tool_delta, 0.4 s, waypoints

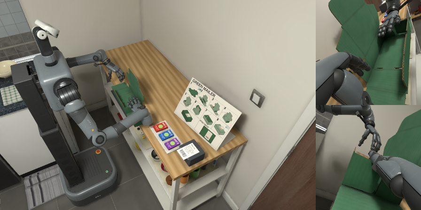R -184 1249 1173, -37 81 45, -21 -54 81, 27, tips 57 103 74, 33 140 100, 6 153 102, -22 143 97. L -335 1157 1441, 8 99 -10, -92 11 37, 91, tips 16 7 124, 28 -100 125, 6 -100 125, -17 -101 121. Base. Camera 2113, 0 71 70, 100 0 0

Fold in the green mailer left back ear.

R501489515501500501504t506497501i500502496m500500501r501497503 L464527497515497525502t500500500i500500500m500499500r500500500 B500500500
